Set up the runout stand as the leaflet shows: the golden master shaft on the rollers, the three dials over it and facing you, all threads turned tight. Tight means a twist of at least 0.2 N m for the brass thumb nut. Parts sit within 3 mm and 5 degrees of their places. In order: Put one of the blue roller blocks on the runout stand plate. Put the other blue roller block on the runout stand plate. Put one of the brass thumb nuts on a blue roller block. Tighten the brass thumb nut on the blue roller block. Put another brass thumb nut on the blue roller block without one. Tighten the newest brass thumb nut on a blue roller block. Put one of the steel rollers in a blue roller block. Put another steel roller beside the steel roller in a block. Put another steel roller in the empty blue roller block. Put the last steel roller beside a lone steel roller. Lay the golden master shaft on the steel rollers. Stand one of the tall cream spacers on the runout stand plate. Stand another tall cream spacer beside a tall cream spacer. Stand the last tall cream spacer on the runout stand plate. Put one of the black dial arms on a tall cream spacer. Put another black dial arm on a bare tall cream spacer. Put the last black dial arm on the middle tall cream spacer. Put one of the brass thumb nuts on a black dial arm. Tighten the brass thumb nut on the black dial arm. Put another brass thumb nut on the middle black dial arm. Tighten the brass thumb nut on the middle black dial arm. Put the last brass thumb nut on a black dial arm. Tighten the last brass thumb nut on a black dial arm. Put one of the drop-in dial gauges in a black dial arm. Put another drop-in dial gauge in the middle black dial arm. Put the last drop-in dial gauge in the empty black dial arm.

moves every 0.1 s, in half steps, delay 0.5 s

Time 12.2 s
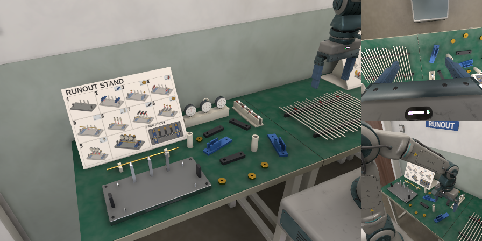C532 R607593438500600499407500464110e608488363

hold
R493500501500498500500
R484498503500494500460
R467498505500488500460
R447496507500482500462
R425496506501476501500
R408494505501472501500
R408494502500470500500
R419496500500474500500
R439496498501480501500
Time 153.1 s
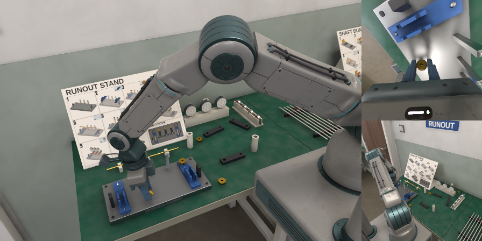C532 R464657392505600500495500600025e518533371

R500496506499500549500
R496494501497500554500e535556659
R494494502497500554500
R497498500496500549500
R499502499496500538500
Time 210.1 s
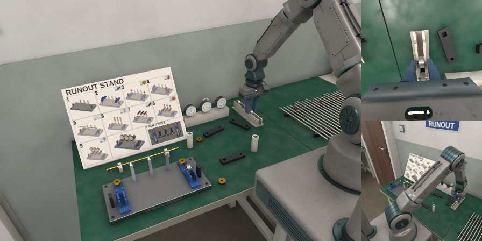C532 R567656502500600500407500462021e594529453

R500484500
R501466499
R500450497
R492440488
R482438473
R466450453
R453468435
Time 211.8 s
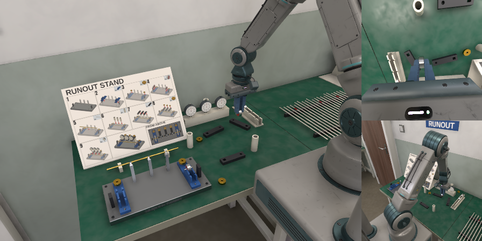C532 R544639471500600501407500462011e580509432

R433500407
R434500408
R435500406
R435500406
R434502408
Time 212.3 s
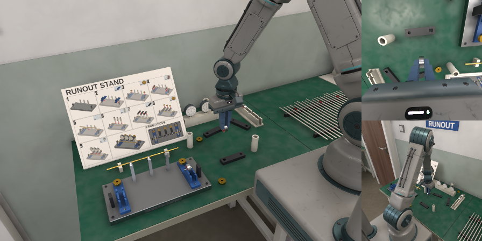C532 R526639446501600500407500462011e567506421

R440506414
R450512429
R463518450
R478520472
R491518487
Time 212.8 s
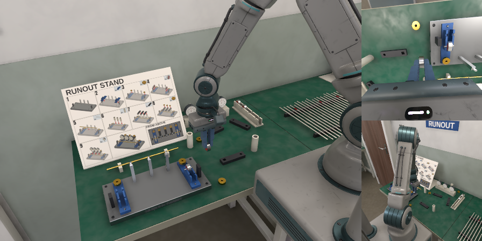C532 R509639421501600500407501462011e554506408

hold
hold
hold
hold
R500500500
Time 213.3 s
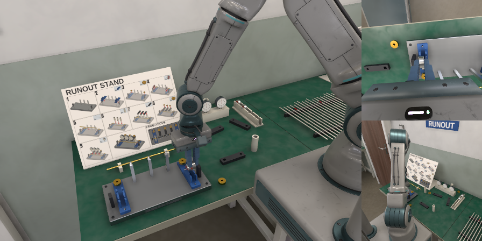C532 R499643407501600500407501462011e546509403

R500504500
R500508500
R500508500
R500508500
R500510500
R500510500
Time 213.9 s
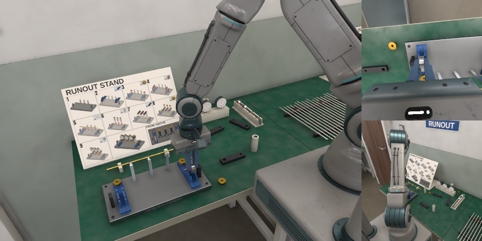C532 R499644406501600500407500462011e544510403

R500510500
R500510500
R500510500
R500510500
R500510500
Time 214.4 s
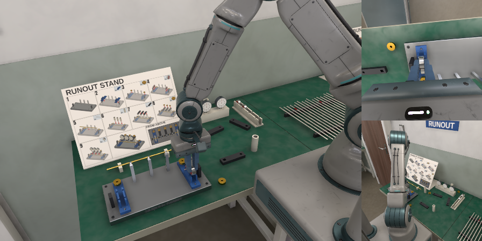C532 R498647406501600500407500462011e543512403

R500508500
R500508500
R501508501
R501506501
hold
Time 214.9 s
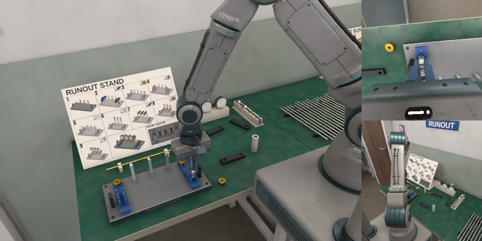C532 R498650406501600500407500462011e540513404

hold
R500500500
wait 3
R500500500500500500510
R500500500500500500509
hold
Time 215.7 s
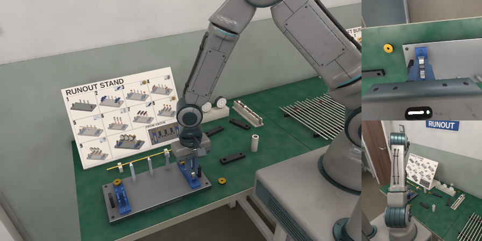C532 R498651406501600500407500462011e540514404

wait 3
R501496501
R501488501
R504472504
R509456510499500501506
R518452527
R530458548
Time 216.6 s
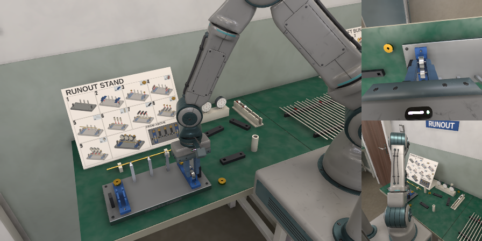C532 R498651406501600500407501462020e540514404

R541474570
R552488588
R558498598
R559502600
R561502598501500499500
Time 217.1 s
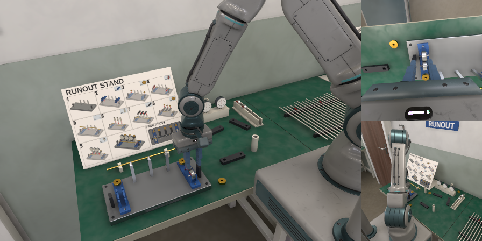C532 R500643409500600499407500462026e547509405

R559502600
R559502600
R559502600
R561502598
R559500600e550516547
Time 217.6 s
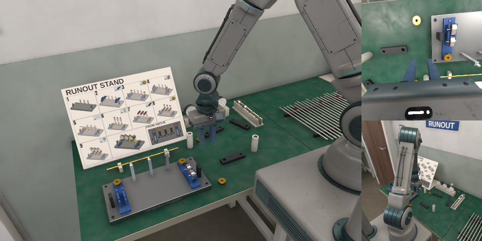C532 R514640432500600499407499462026e559507416

R559500600e550520547
R559502600
R559502600
R559502600
R559500600501502501500
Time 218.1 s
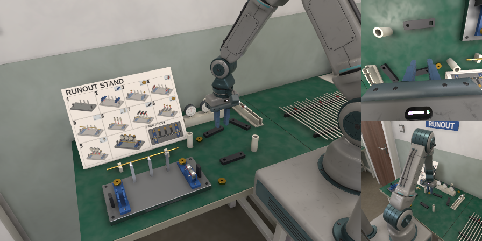C532 R531640461500600499407500462026e573510431

R558500598
R558504595
R554508591
R544514573
R531520553
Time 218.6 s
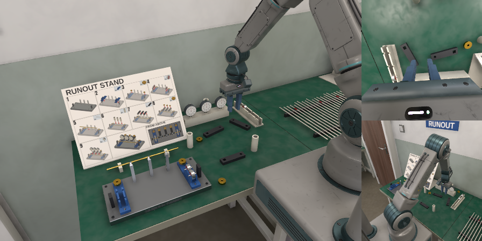C532 R547641488500600499407499462026e585517442

R519522531
R508518515
R501508504
R500502500
hold
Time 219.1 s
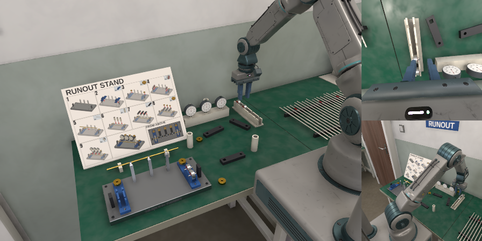C532 R561643511499600499407499463026e593528452

hold
R500510500
R500522500501498499500
R500538500
R500544500
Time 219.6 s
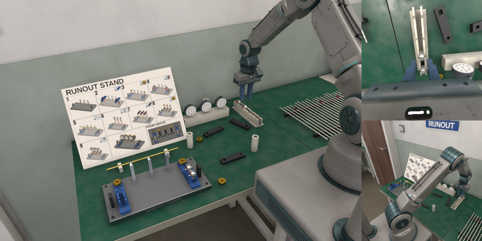C532 R562646514499600499407499463026e593530453

R500536500
R499522501
R500510500
hold
hold
R500500500500500500474
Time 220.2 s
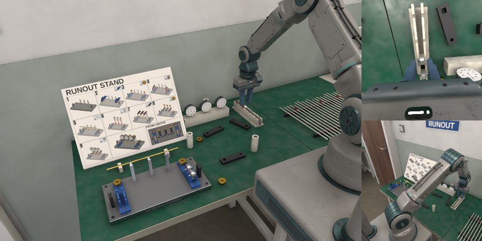C532 R562654514500600500408500462026e591535456

hold
hold
hold
hold
hold
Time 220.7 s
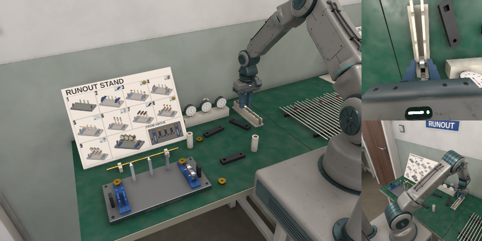C532 R562656514500600500408500462026e591536457

R500494500
R500486500
R497470497
R495456491e507470483
R481444479e501460475
R465444464e490454468
R446454446e475454463
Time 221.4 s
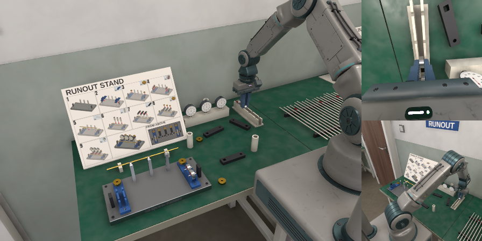C532 R562655514500600500408500462011e591535456

R433464434e465456461
R424470423e460460461
R421474420e458464459
R420478419e458468459
R420480419e458472459
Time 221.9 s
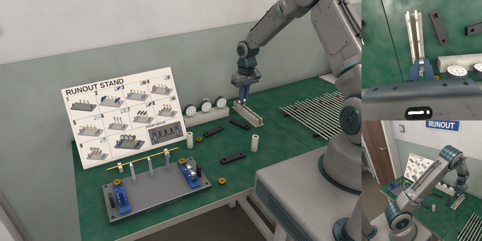C532 R557643508500600500407500462011e589525449

R421480420e458476459
R421482420e458480462
R421482420e458482462
R420484419e458486462
R421486418
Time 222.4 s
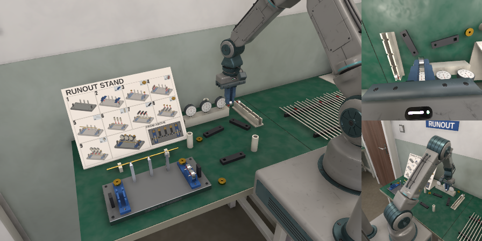C532 R536636488500600500408500462011e578515438

R421488418
R420488419
R420488419
R420490419
R420492419
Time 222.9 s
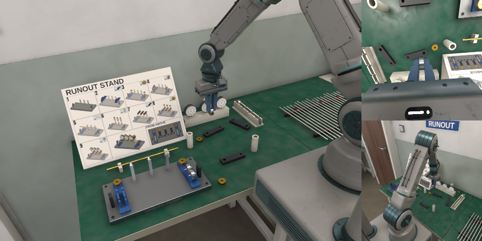C532 R515631466500600500408500462011e566511428

R420494416
R420496416
R420498419
R420498419499500501500
R420500419e451526472
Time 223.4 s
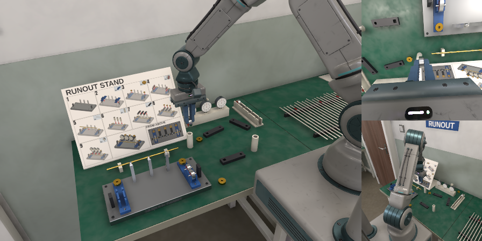C532 R494629444501600501408501462011e554511418

R421502418e449530470
R421504418e448534466
R420504416e447538462
R421506420e446542460
R426512426e447546462
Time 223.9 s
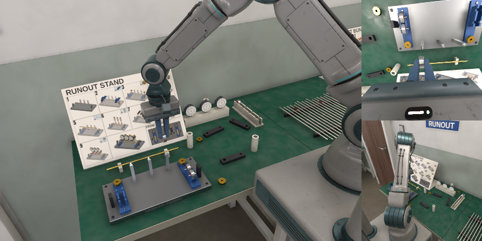C532 R472628422500600500407500462011e540516409

R440528438e452548467
R456544454e460548476
R475554474
R488556489
R496544498
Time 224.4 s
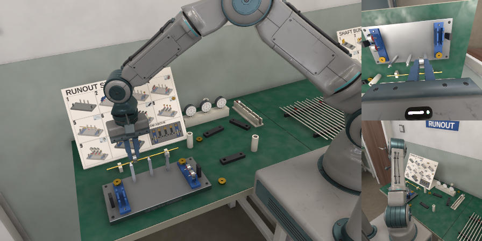C532 R451629400501600500407501462011e526527399

R500530500
R501514499
hold
hold
hold
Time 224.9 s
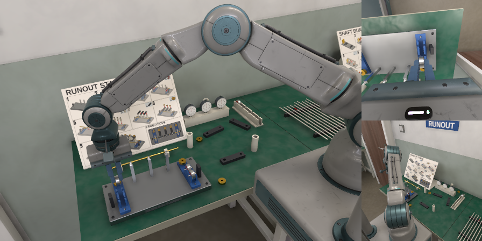C532 R442642392500600500407500462011e518538396

hold
R501500501
R500502503
R501506504499502499500
R500508503
R500510500500500500500
R500510500
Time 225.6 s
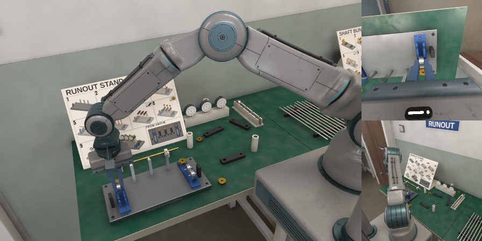C532 R442645392500600500407500462011e517539396

R503512500
R501512501
R500510500
R500510500
R500510500
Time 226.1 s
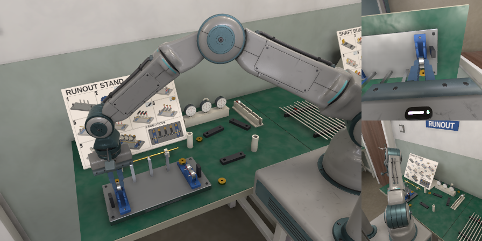C532 R442647392501600500407500463011e516541396

R500510500
R500510500
R501506501
hold
hold
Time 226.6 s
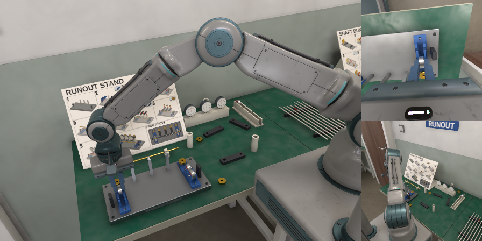C532 R442650392501600500407501463011e516542396

R501504501500500500510
R501504501500500500509
hold
hold
hold
hold
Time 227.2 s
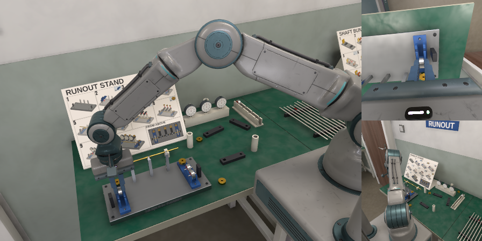C532 R442651392500600500407500462011e515543396

R500496500
R500486500
R500464500
R504446502500500500506
R513436512
R525438528
R541452549
R559472566
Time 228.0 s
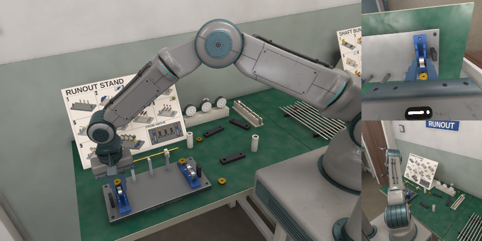C532 R442650392501600500407501463020e516541396

R568488579
R573496585e548466551
R576500588
R576502588
R576500588
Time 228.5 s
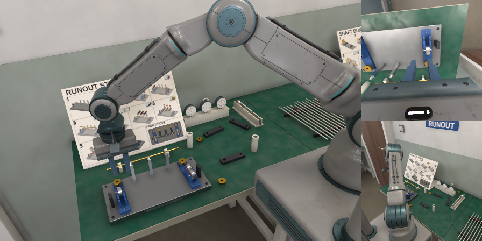C532 R449635400500600500407500463026e525528401

R577500587
R577500589
R577502589
R576502588
R577500587
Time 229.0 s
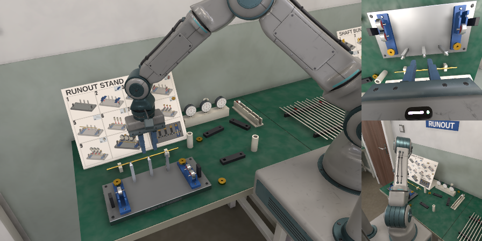C532 R467634420500600500407500462026e536521411

R576498588
R576500588e552498540
R576502588e552500540
R577502587501500499500e549502537
R576500588
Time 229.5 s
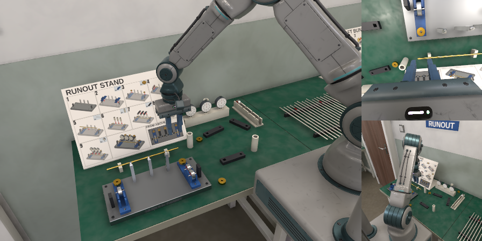C532 R489635446500600499407500462026e552516424

R576500588
R576500588
R577500587
R577500587
R577500587
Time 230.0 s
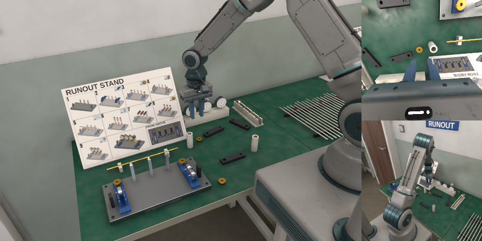C532 R510635469500600500407500462026e565517434

R576500588
R574502586501500501500
R576500588
R576502585e545536535
R569510578e538542536
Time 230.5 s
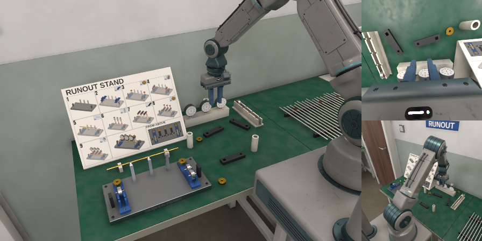C532 R530635493500600500407500462026e577521443

R559522566e528544534
R540532548
R524538530
R510536515
R504526504
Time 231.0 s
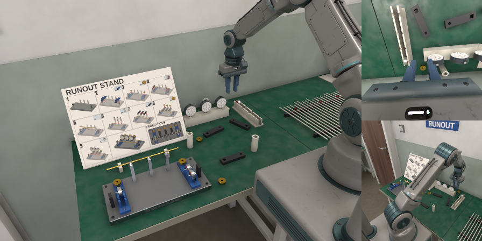C532 R548635514500600500407500462026e586527451

R500514500
hold
hold
hold
R500510500
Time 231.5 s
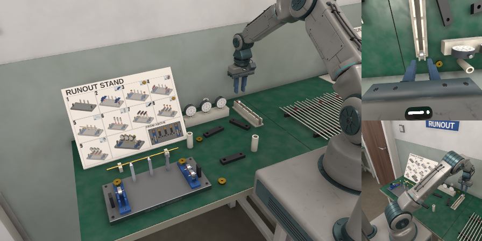C532 R558644525500600500407499462026e591538458

R500524500
R500540500
R499548501
R500540500
R499524501
hold
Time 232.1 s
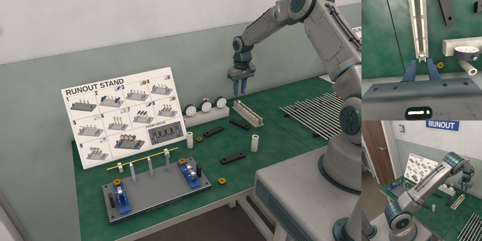C532 R558646525500600500407500462026e590539458

R500502500
R501500499500500500474
hold
hold
hold
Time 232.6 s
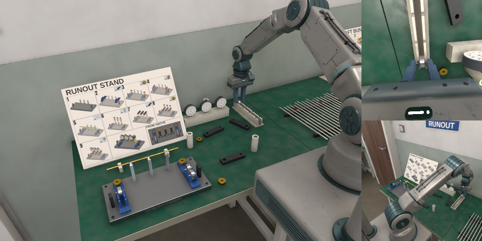C532 R558656525500600500407500462026e589545461

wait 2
R500494500
R500486500
R497468497
R493454493
R484444479
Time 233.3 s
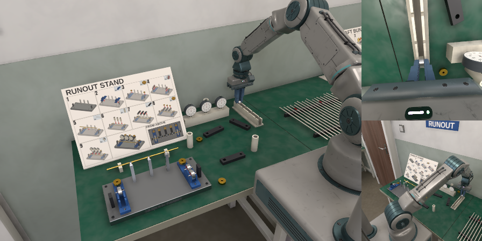C532 R558656525500600500407500462011e589545461

R470440463
R454444442
R442454429
R434462420
R433464415e473452457
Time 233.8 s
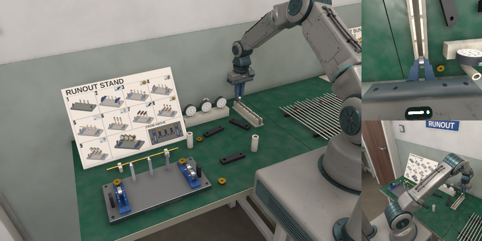C532 R556647523500600500407500462011e589538458

R431466414e473456457
R431470414e469460456
R430474412e464464457
R430478412e466470458
R429478414e466474458
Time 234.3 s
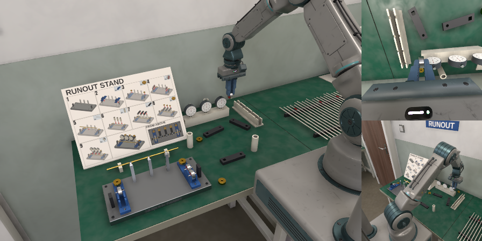C532 R541635505500600500407500462011e582523447

R430480412e464478460
R429484411e464482460
R429488411e464486462
R429492411
R429492411
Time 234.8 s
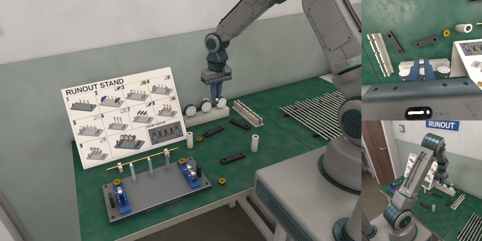C532 R524629484500600500407500462011e575515437

R429496411
R429498411
R429502411
R427506409
R427510409
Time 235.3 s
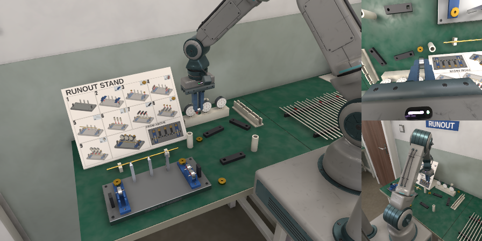C532 R503625458500600501407500462011e563510424

R429512411
R430514412
R430514412
R429518411499500501500
R429522411e445538471
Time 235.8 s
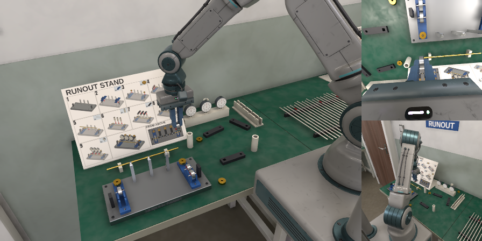C532 R484626433500600501407501462011e550512415

R430526412
R431530414500500500500
R434532417
R436534423
R450536438
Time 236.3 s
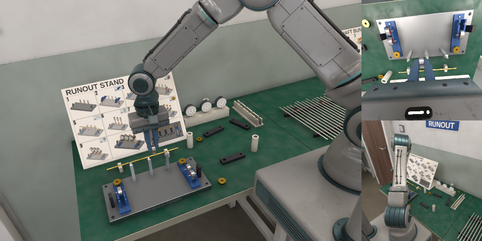C532 R465631410500600500407500463011e535519406

R464536454
R480528475
R491520490
R497510497
hold
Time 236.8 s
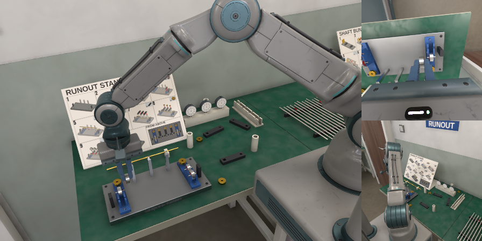C532 R448640389501600500407501463011e521532395

hold
hold
R501500501
R503502500
R504506499499500499500
